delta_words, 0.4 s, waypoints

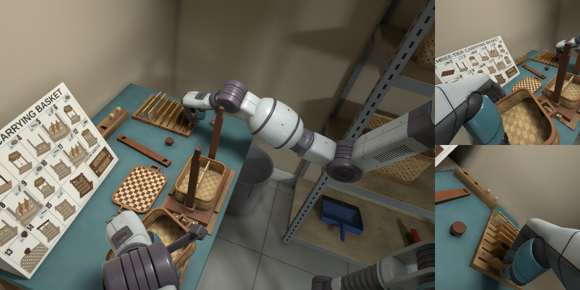R 13 744 902, -3 95 33, -87 -18 46, 0, tips 21 45 154, 25 64 155, 9 54 90. L -57 609 304, 24 94 26, 73 0 -68, 119, tips 23 24 147, 30 -117 154, 6 -115 154. Base. Camera 795, 10 69 71, 99 -15 0

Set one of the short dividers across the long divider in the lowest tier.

R up 40t501511497i501495498m500500495 L away 1 tipaway 0 close 14t498495501i501501500m500513499 B500500500
